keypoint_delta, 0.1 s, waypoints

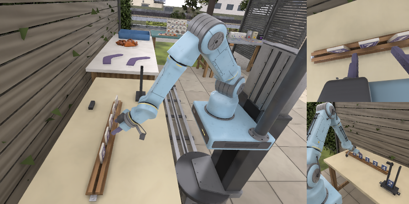R -131 495 510, -71 70 -2, -3 0 100, 72. Camera 596, 4 54 84, 100 -8 0

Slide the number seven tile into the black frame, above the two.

R497504501500499505500499493
